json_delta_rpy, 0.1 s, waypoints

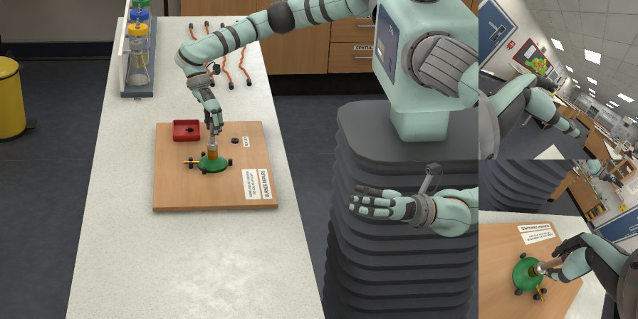R 469 -190 131, 0 0 -100, -41 91 0, 23, tips 12 22 104, 20 57 105, 5 57 105. L 234 485 347, 92 -36 11, -32 -90 -30, 81, tips 13 10 103, 18 -89 104, 3 -89 105. Base. Camera 555 1698 1145, -7 -86 -51, -100 8 1

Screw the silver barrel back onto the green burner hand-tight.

{"right": {"position": {"x": 1.0, "y": 1.6, "z": 0.9}, "rotation": {"roll": 0.0, "pitch": 0.3, "yaw": 38.9}, "grip": 0.29, "thumb": {"thumb_x": 0.1, "thumb_y": -0.2, "thumb_z": 0.0}, "index": {"index_x": 0.2, "index_y": -0.6, "index_z": 0.0}, "middle": {"middle_x": 0.0, "middle_y": -0.3, "middle_z": -0.7}}, "left": {"position": {"x": -0.5, "y": 0.4, "z": -0.1}, "rotation": {"roll": 0.1, "pitch": 0.0, "yaw": 0.0}}, "base": {"forward": 0.0, "left": -0.1, "turn_left": 0.0}}
